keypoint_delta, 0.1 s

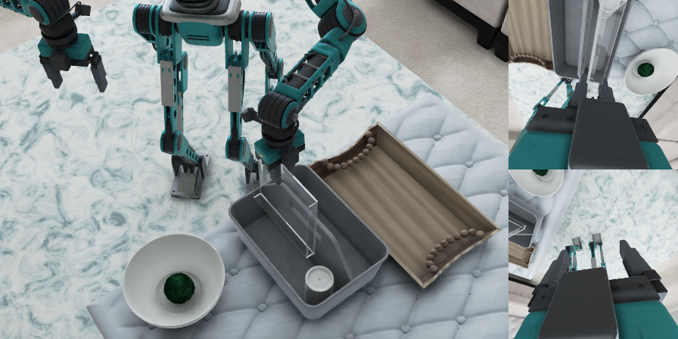R -434 931 954, 0 100 0, -99 0 17, 94. L 2 1078 796, 3 100 1, -82 3 -57, 24. Camera 1430, -4 80 60, 100 5 0

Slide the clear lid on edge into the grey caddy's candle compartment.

R500500500 L500550500519499515480500487
